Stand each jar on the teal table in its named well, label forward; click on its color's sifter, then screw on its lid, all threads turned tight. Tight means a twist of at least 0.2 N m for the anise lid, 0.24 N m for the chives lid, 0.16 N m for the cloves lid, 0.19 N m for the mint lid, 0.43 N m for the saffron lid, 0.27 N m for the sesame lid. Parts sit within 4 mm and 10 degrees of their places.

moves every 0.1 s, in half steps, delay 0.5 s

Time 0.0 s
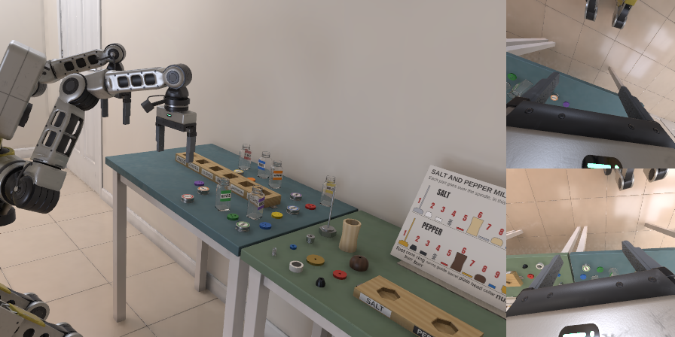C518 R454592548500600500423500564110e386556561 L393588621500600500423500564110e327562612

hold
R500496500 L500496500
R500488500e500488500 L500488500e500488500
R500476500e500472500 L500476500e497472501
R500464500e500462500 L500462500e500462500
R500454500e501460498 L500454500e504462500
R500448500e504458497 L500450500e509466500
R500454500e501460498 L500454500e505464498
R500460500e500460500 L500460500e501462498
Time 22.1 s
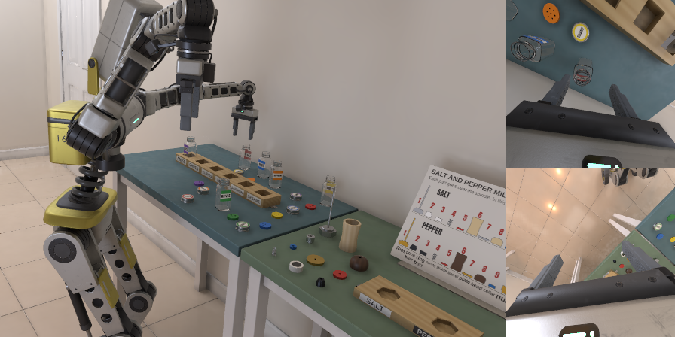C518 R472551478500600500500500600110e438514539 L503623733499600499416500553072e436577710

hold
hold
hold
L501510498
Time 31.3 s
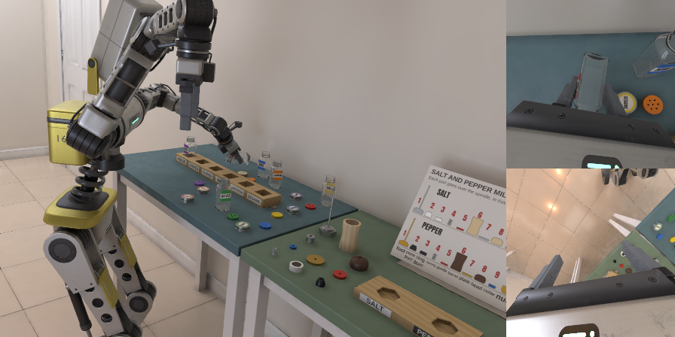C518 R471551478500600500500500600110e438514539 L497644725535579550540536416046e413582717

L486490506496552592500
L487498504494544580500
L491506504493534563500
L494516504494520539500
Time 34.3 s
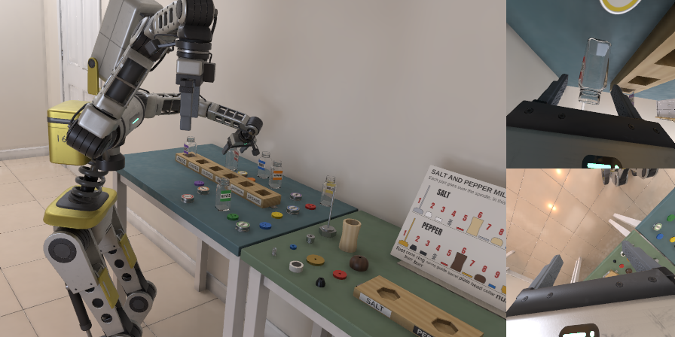C518 R471551478500600500500500600110e438514539 L491633728464572559415500447080e440583708

L502490496452500471500
L502498496463500479500
L503508499474500485500
L503514499485500490500
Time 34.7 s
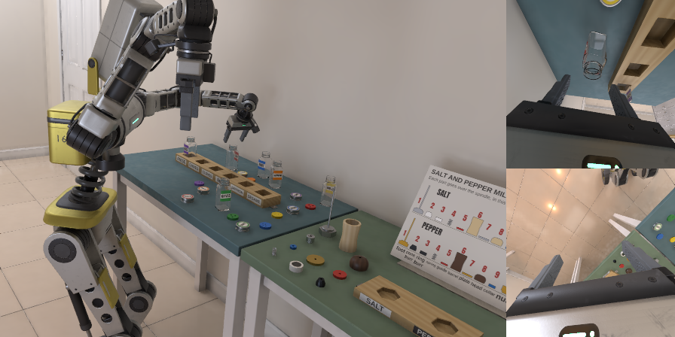C518 R471551478500600500500500600110e438514539 L491624727481593532415500447072e429579713

L500516500494500495500
L498512499
L500508500
hold
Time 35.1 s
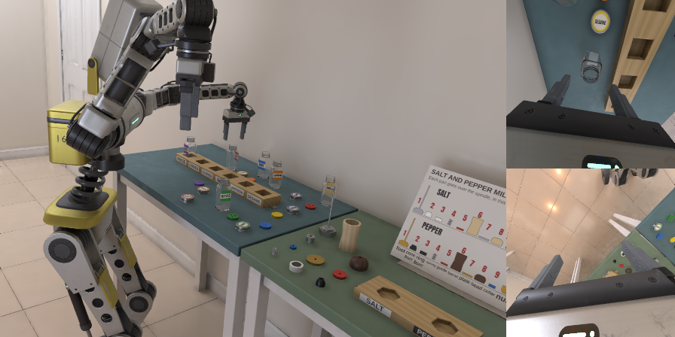C518 R471551478500600500500500600110e438514539 L491624727498600503415500448072e421579716

L500502500
hold
hold
hold
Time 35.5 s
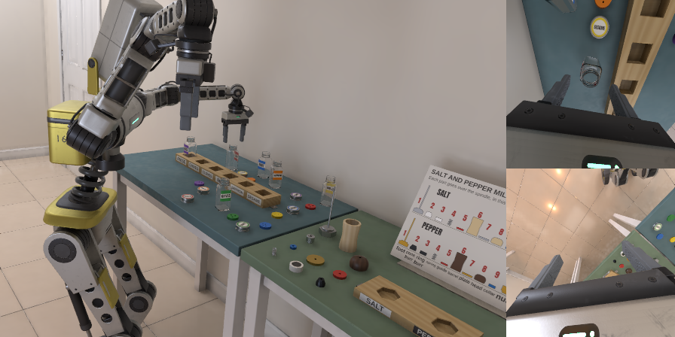C518 R471551478500600500500500600110e438514539 L491626727500600500415500448072e420579716

L500512500
L500524500
L498542499
L498558499
L498566499
L500564500
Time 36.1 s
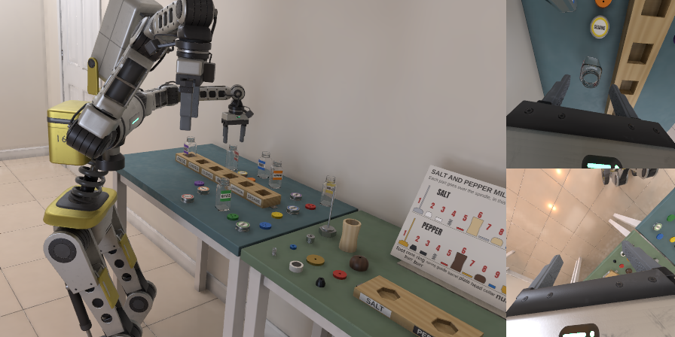C518 R471551478500600500500500600110e438514539 L491627727500600500415500448072e420579716

L500548500
L500528500
L500512500
hold
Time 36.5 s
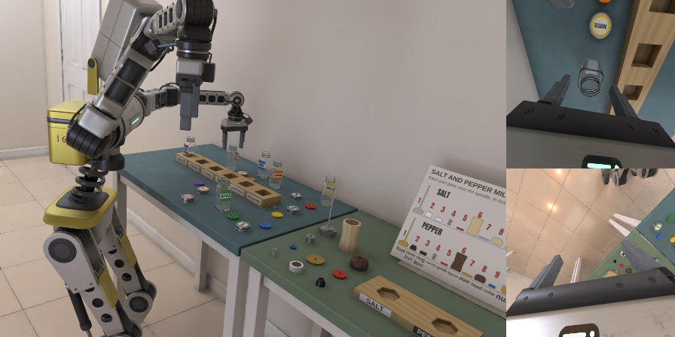C518 R471551478500600500500500600110e438514539 L491637726500600500415500448072e419581716

hold
L500500500500500500464
hold
hold
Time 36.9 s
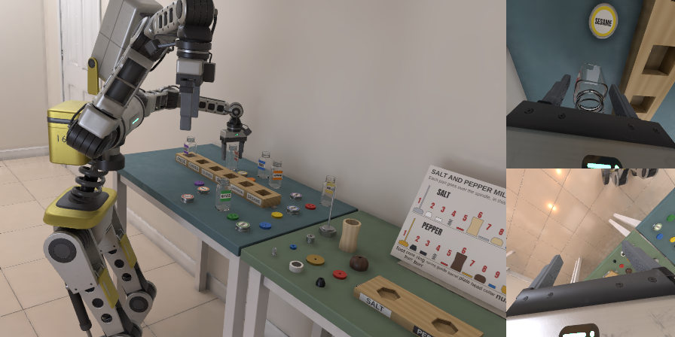C518 R471551478500600500500500600110e438514539 L491647726500600500415500448072e420583716

hold
hold
hold
L500488500500496500500
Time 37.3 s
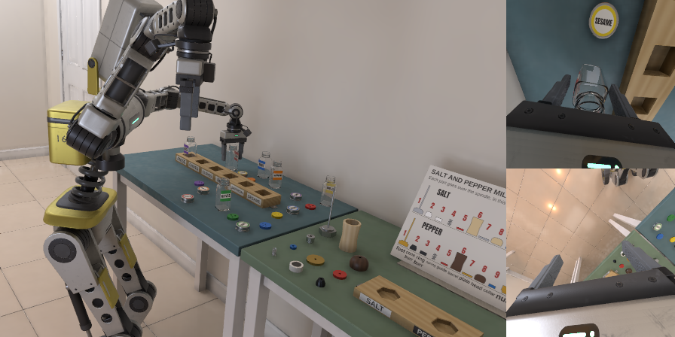C518 R471551478500600500500500600110e438514539 L491647726500600500415500448046e420583716

L499474497500490500500
L496462491500472500500
L490456484500448500500
L488460479500426500500
L487466473498412499500
L485474472498406499500
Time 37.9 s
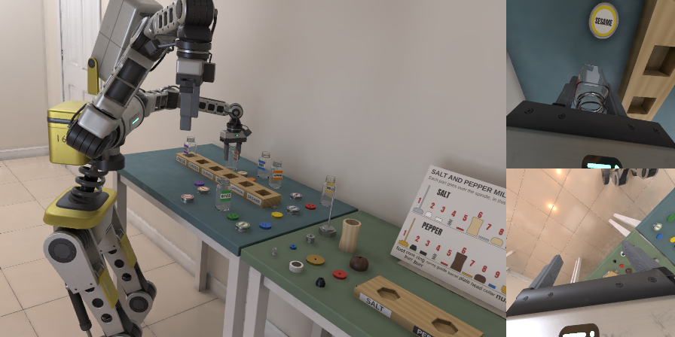C518 R471551478500600500500500600110e438514539 L491645726500600500416500446046e419582716

L483478471499404502500
L483482471499404502500
L485486472500406500500
L485490472500406500500
